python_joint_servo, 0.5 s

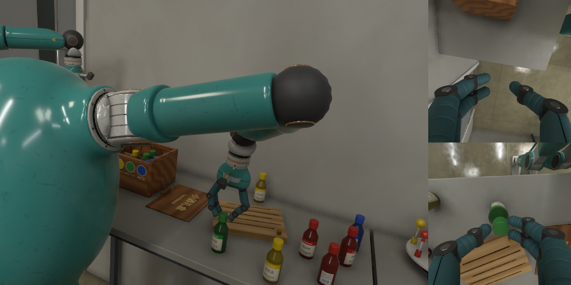R joints 84 117 -95 139 94 -60 -53, 251 -379 119, 0 9 -100, 0 100 9, 24, tips 0 -21 145, 12 20 146, -12 20 146. L joints 92 92 -66 114 -72 94 -128, 393 331 270, 0 -1 -100, -99 -12 0, 28, tips 0 23 145, 12 -22 147, -12 -22 146. Torso joints 477. Base. Camera -456 -618 541, 88 37 -29, 42 -90 12
right.servo_j([1.458, 2.038, -1.656, 2.424, 1.648, -1.051, -0.934])
right.gripper.move(0.024)
right.move_thumb(0.000, -0.021, 0.145)
right.move_index(0.012, 0.020, 0.146)
right.move_middle(-0.012, 0.020, 0.146)
left.servo_j([1.600, 1.599, -1.154, 1.986, -1.260, 1.634, -2.243])
left.gripper.move(0.028)
left.move_thumb(0.000, 0.023, 0.145)
left.move_index(0.012, -0.022, 0.147)
left.move_middle(-0.012, -0.022, 0.146)
torso.move(0.477)
base.move(0.000, 0.000, 0.000)

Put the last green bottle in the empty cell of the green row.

right.servo_j([1.446, 2.028, -1.663, 2.423, 1.630, -1.035, -0.925])
right.gripper.move(0.007)
right.move_thumb(0.000, -0.009, 0.141)
right.move_index(0.012, 0.012, 0.144)
right.move_middle(-0.012, 0.010, 0.144)
left.move_index(0.012, -0.021, 0.147)
left.move_middle(-0.012, -0.021, 0.146)
